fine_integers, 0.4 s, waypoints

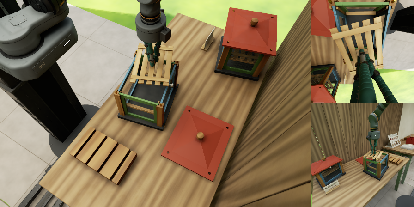R 463 238 1010, 1 1 -100, -60 -80 -1, 15. Base. Camera 784 -265 1680, -27 43 -86, 86 51 -1
46273,23805,101014,-29685,9898,-24,1456,0,0,0

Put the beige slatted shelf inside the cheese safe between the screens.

46469,19500,99329,-28689,12726,-82,4,-2,14,2
